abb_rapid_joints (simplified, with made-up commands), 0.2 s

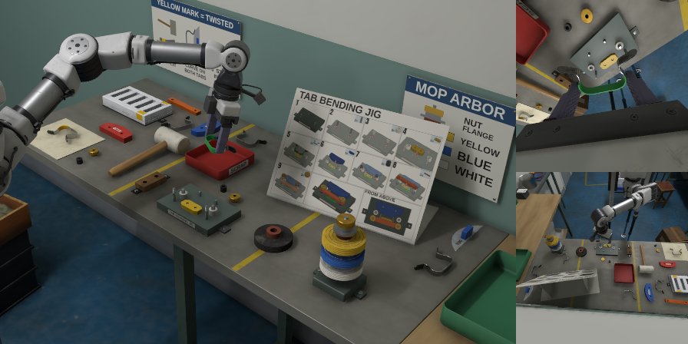R joints -15 118 101 71 55 102 -27, 754 -193 1004, -21 12 -97, -45 -90 -1, 74. Torso joints 568. Base. Camera -287 -1276 1816, 64 57 -52, 68 -74 2
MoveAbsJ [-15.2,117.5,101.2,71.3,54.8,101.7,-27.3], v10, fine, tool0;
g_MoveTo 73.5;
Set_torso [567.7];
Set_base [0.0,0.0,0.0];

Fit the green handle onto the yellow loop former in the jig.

MoveAbsJ [-22.3,113.3,97.9,84.1,56.8,95.4,-42.8], v300, fine, tool0;
g_MoveTo 63.6;
Set_base [0.0,-0.2,0.0];
